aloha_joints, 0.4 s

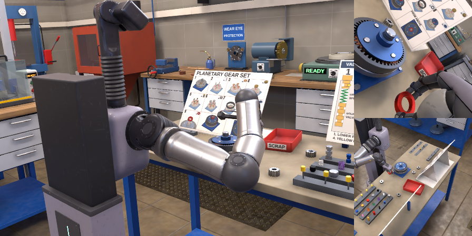R joints 146 104 56 133 -96 -78 18, 386 -275 873, 0 0 -100, 97 26 0, 31, tips 13 17 104, 20 61 105, 5 60 105, -8 36 47. Torso joints 606. Base. Camera -599 -863 1268, 71 66 -24, 67 -74 -6
[2.548, 1.816, 0.972, 2.317, -1.672, -1.361, 0.307, 0.38, 0.013, 0.017, 0.104, 0.020, 0.061, 0.105, 0.005, 0.060, 0.105, -0.008, 0.036, 0.047, 0.606, 0.000, 0.000, 0.000]

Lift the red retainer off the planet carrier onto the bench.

[2.446, 1.902, 0.869, 2.353, -1.828, -1.233, 0.277, 0.20, 0.014, 0.031, 0.101, 0.019, 0.053, 0.104, 0.005, 0.054, 0.103, -0.008, 0.037, 0.047, 0.607, 0.000, 0.000, 0.000]
